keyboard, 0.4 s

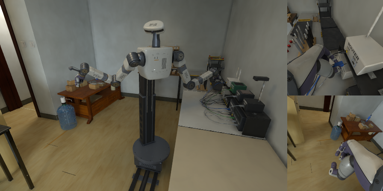R -620 433 1251, -28 94 -18, -54 0 84, 11, tips 17 28 106, 17 66 108, 7 43 74, -10 40 66, -21 39 59. L 913 515 1621, 59 79 -14, -24 0 -97, 3, tips 18 -34 124, 17 -59 125, 6 -45 63, -10 -43 56, -22 -42 51. Base. Camera 719, 0 39 92, 100 1 0

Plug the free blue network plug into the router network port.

L> d19 f6 s6 x3 thumb -2 1 1
